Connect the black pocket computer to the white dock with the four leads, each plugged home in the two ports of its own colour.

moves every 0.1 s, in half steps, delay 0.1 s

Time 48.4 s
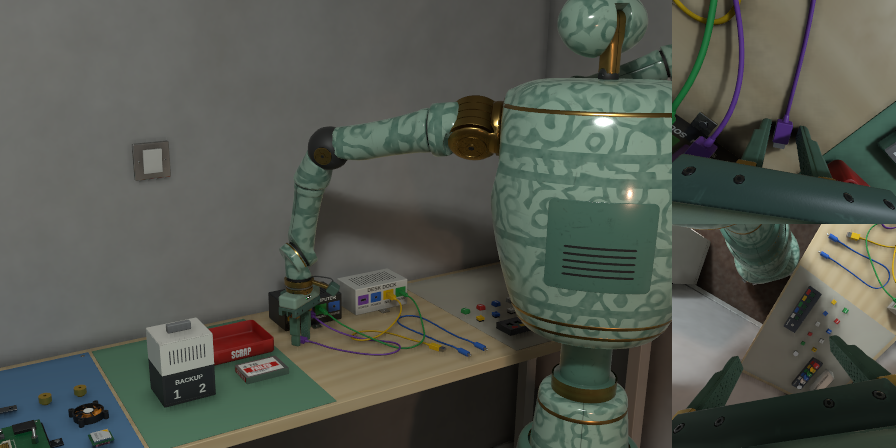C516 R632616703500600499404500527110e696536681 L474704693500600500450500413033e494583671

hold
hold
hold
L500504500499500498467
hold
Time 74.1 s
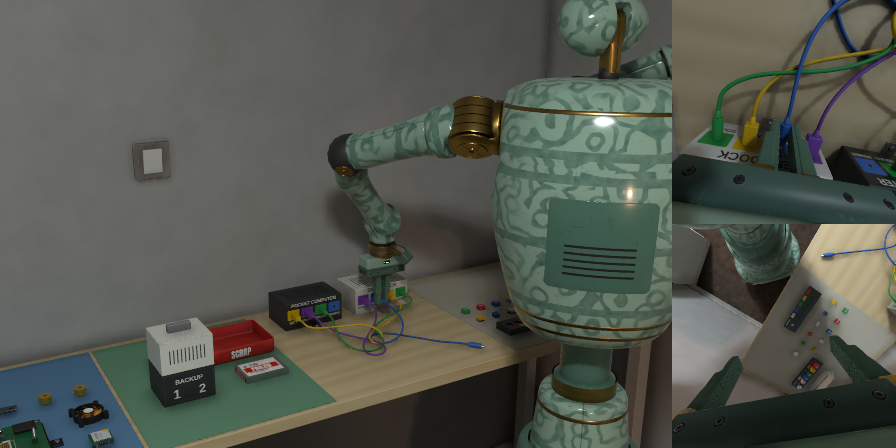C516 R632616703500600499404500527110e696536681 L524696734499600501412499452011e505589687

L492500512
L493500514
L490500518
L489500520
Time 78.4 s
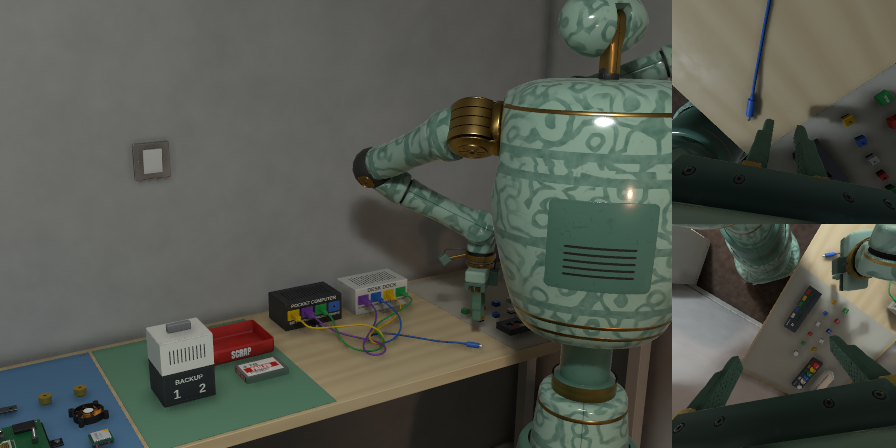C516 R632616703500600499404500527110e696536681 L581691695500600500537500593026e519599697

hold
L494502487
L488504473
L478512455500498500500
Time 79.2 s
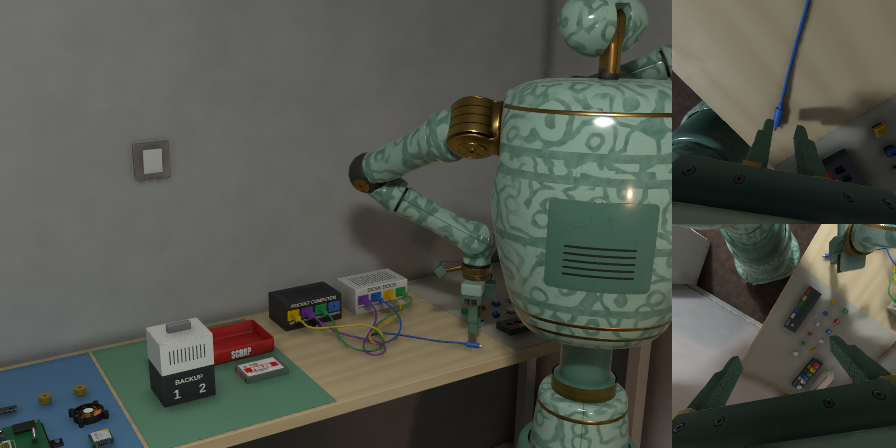C516 R632616703500600499404500527110e696536681 L577696685501600500536499593026e516602693

L499532498
L500524500
L499518498
L500512500
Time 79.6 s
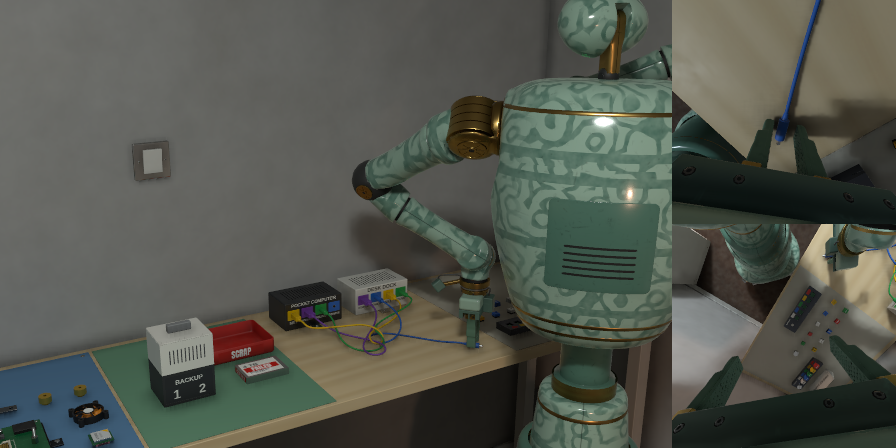C516 R632616703500600499404500527110e696536681 L576703684500600500536500593026e518605693

L502508499
hold
hold
L500504500500500500474
hold
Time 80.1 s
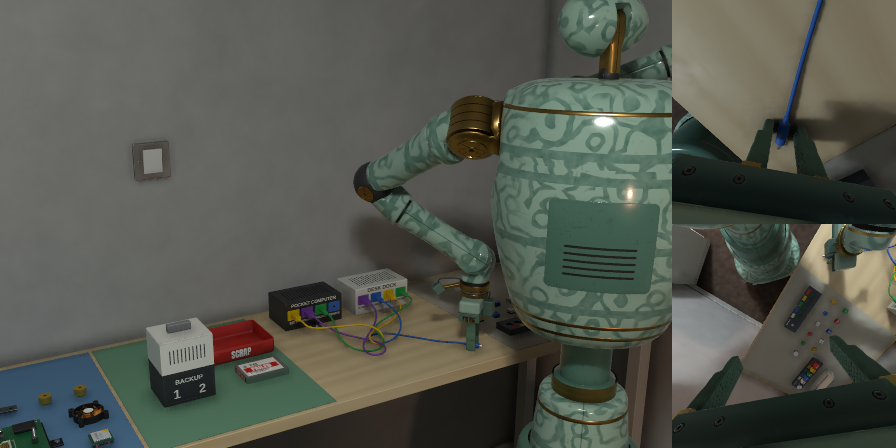C516 R632616703500600499404500527110e696536681 L576705684500600500536500593026e519606693

hold
hold
L502500499
L502482499
L502456499500496500500
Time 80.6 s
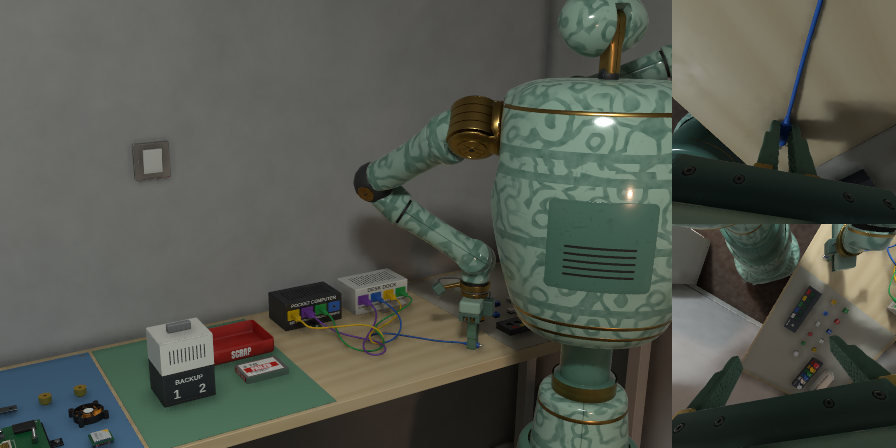C516 R632616703500600499404500527110e696536681 L576705684500600500536500593011e519606693

L492428501500482500500
L476414506500464500500
L449434519500440500500
L423466528500420500500
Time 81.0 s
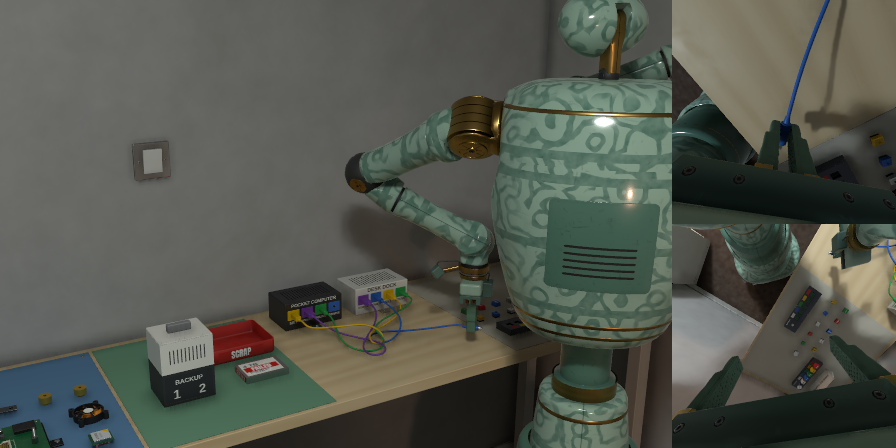C516 R632616703500600499404500527110e696536681 L575694684500600500528500596011e512599691

L410488534499410498500
L409498537500410500500
L409502537500410500500
L408502535500412500500
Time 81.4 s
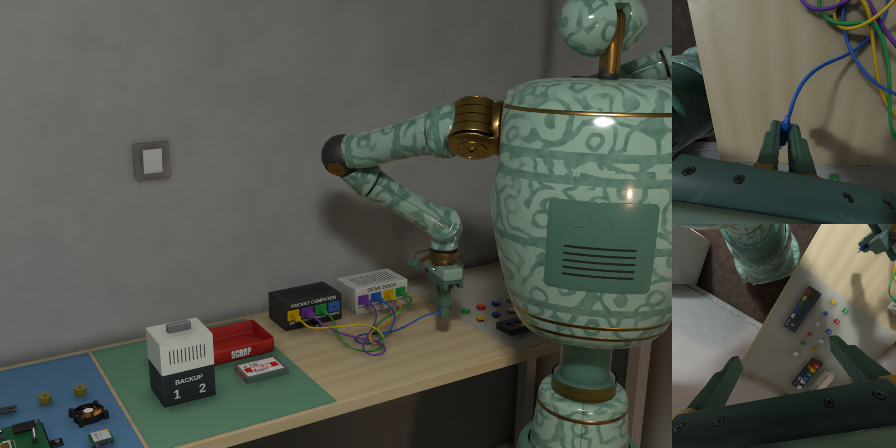C516 R632616703500600499404500527110e696536681 L559687690501600500470500595011e500588681

L406502536500412500500
L408502535500412500500
L408502535498412501500
L408502535498412501500
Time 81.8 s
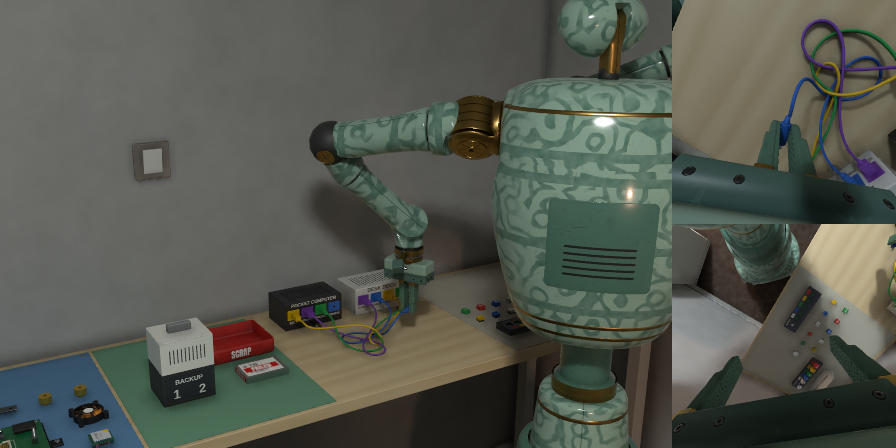C516 R632616703500600499404500527110e696536681 L537688699500600501414500550011e495579673

L408502535498412501500
L406502536500412500500
L405502538501418502500
L405508538501428502500
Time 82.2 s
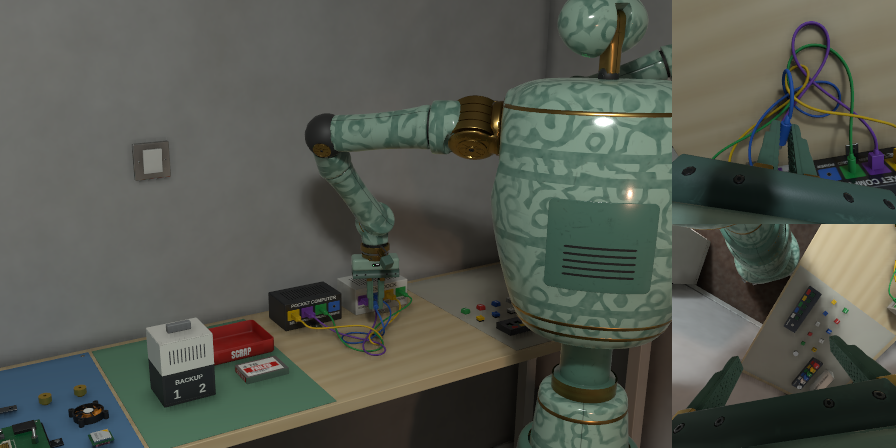C516 R632616703500600499404500527110e696536681 L520688706500600500400500495011e493575670

L422520537501454502500
L441532535500480500500
L466532526
L483528516501500502500
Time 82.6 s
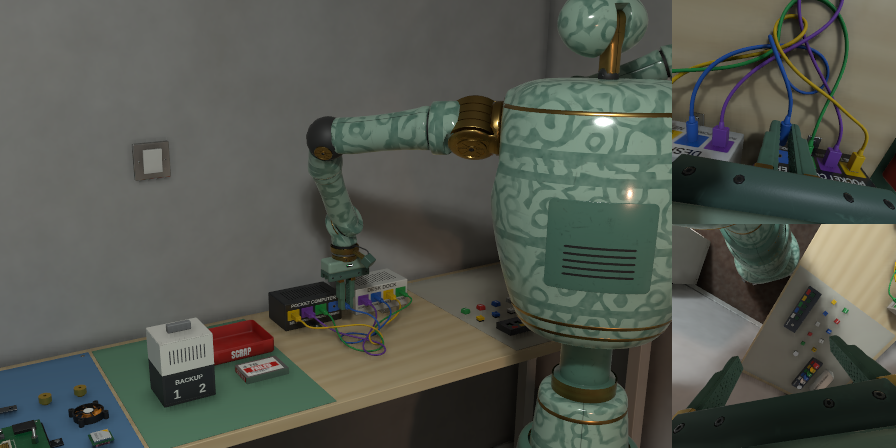C516 R632616703500600500404500527110e696536681 L501691714500600500412500453011e494578672

L494516507e508508514
hold
hold
hold
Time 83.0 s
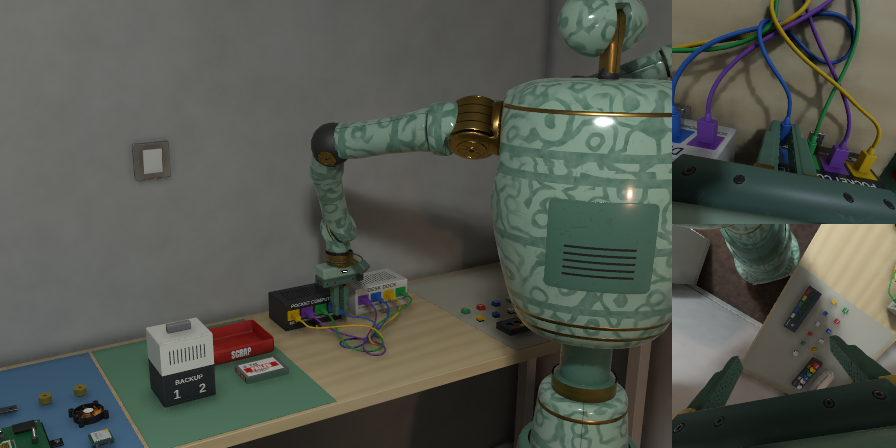C516 R632616703500600499404500527110e696536681 L498696717500600501412500452011e496581675

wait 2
L500498500
L500498504498500501500
L498498510
L496498511
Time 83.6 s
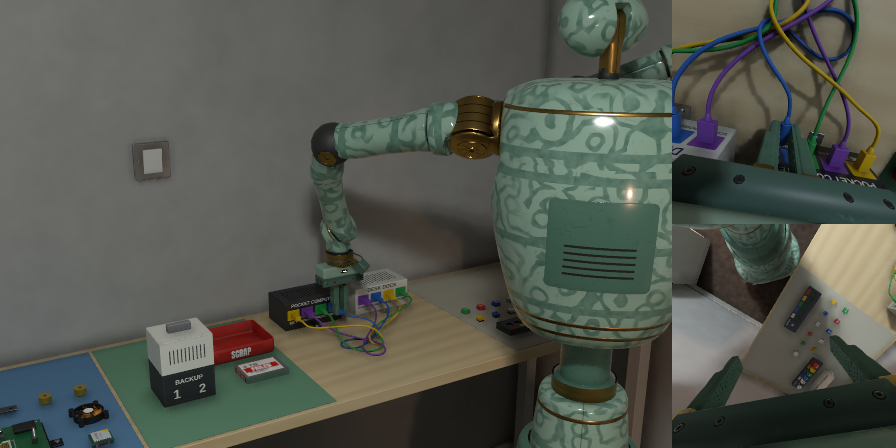C516 R632616703500600499404500527110e696536681 L498696717500600500412500452011e496581676

L493498510
L495498509
L493500510500502500500
L492500512
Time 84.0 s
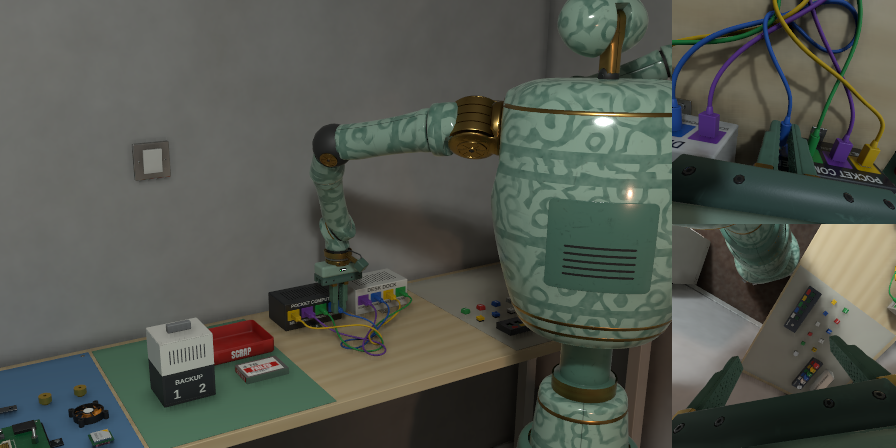C516 R632616703500600499404500527110e696536681 L497696719500600499412499452011e497582677

L491500515
L490500518
L488500521
L488500523
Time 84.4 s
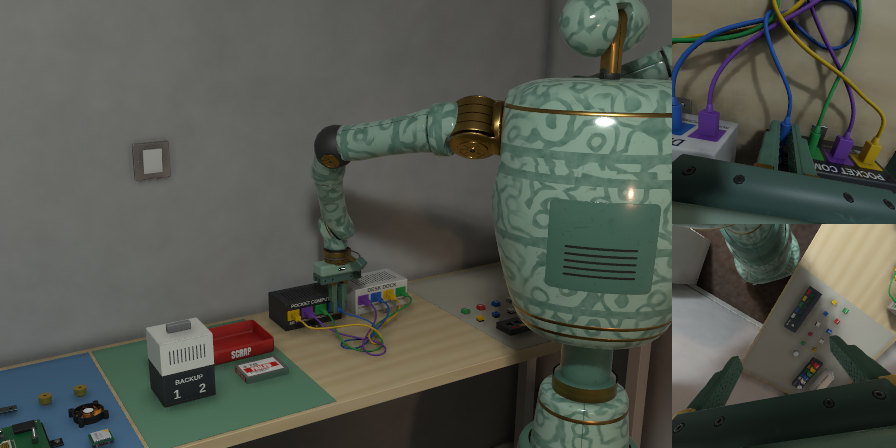C516 R632616703500600500404500527110e696536681 L497695719500600498412499453011e497583677

L488500521
L491500515
L493500510
L496500506
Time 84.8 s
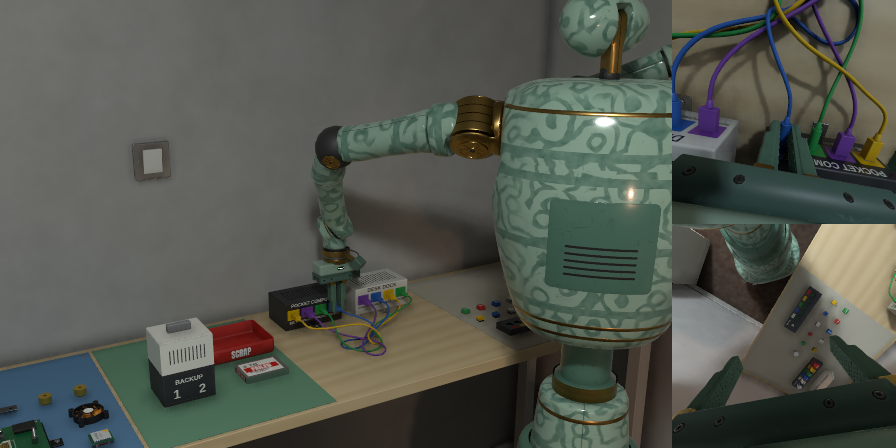C516 R632616703500600500404500527110e696536681 L496696720500600498412499453011e498583678

L498500501
L502500499
hold
L502498499
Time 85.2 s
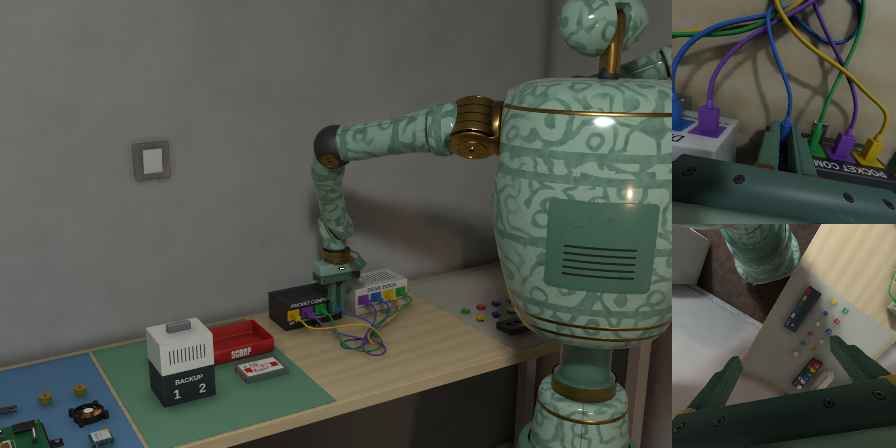C516 R632616703500600499404500527110e696536681 L496696721500600499412499453011e497583677

hold
hold
L502498499500500500510
hold
hold
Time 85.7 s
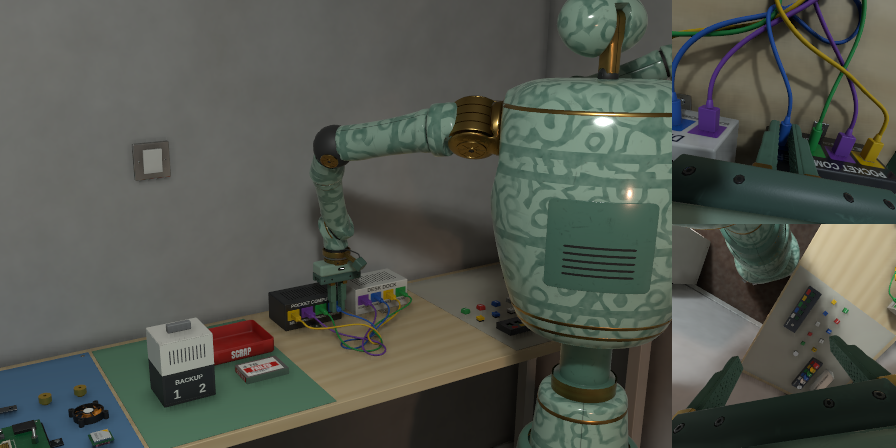C516 R632616703500600499404500527110e696536681 L496696721499600499412499452021e497583677

hold
L499494498
L500480496
L505460491
L516438477
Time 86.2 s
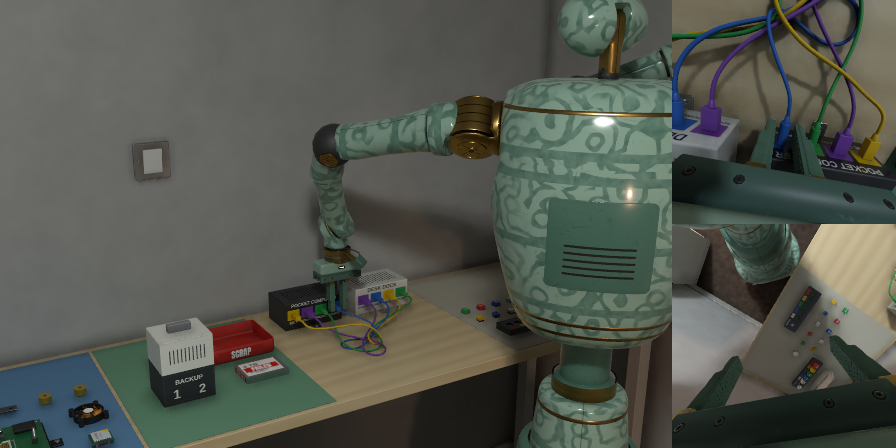C516 R632616703500600499404500527110e696536681 L496694720499600499412499453021e496581676

L531424462500500500540
L548426445501500497540
L556436435499500498540
L561444431499500498540
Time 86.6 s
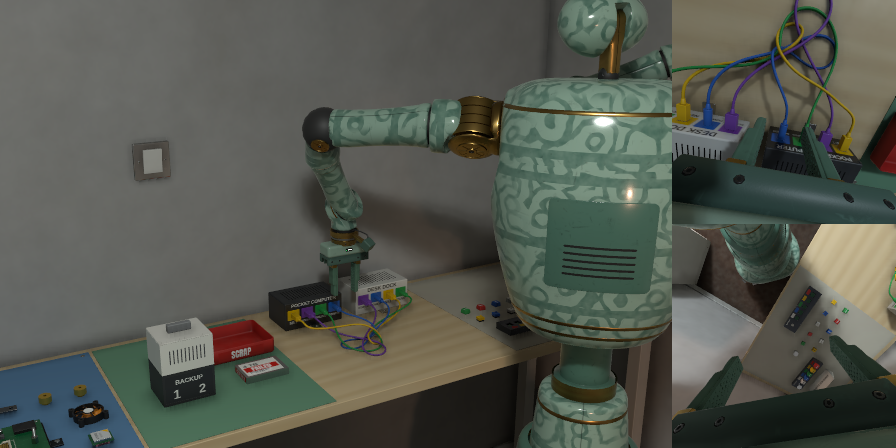C516 R632616703500600499404500527110e696536681 L502680713499600500412499453060e491570666

L560450433499500498540
L551460444
L541468455e495484465
L529478467e497490475
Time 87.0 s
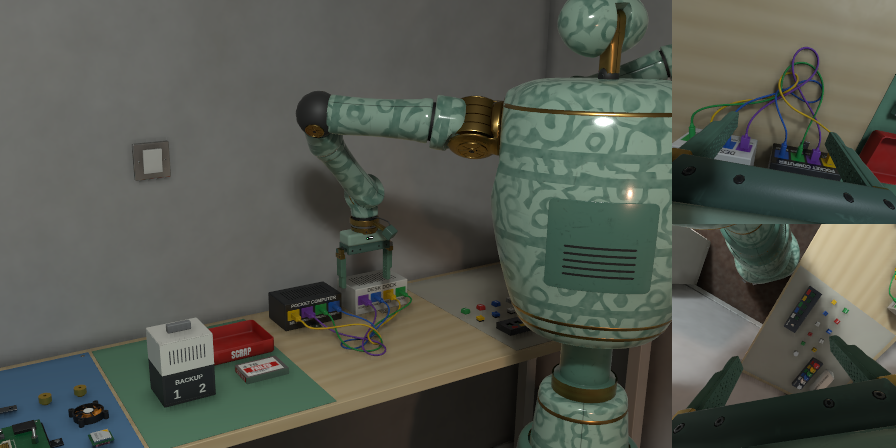C516 R632616703500600499404500527110e696536681 L514669700500600500412500453110e489562657

L519486478
L508494490
hold
hold
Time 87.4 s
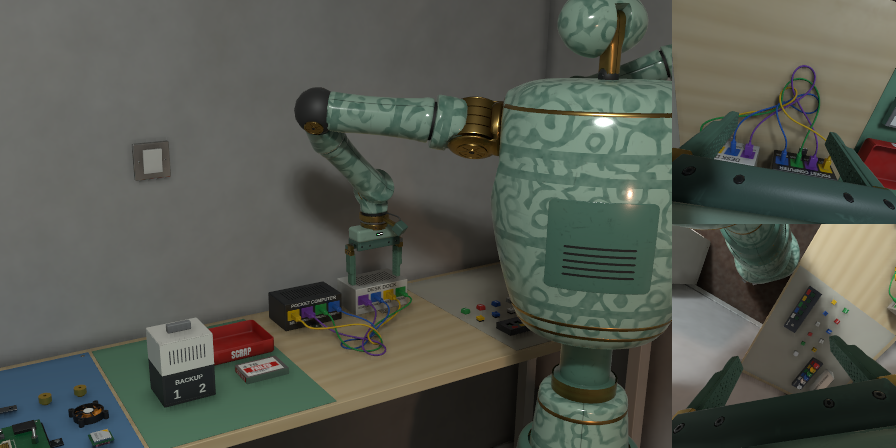C516 R632616703500600499404500527110e696536681 L518666695500600500412500453110e489560653

hold
hold
hold
hold
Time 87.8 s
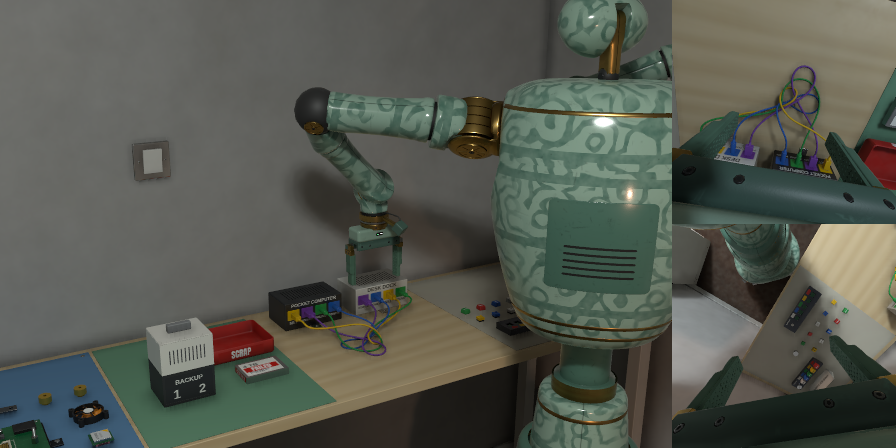C516 R632616703500600499404500527110e696536681 L518666695500600500412500453110e489560653

hold
hold
hold
hold
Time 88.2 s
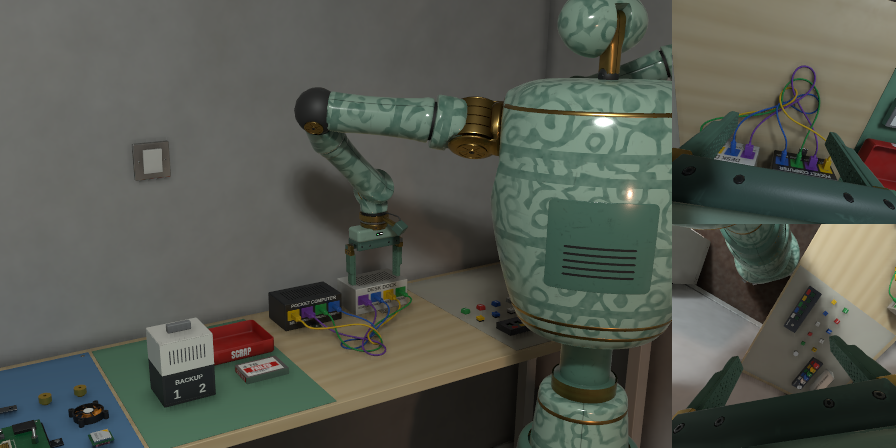C516 R632616703500600499404500527110e696536681 L518666695500600500412500453110e489560653

done
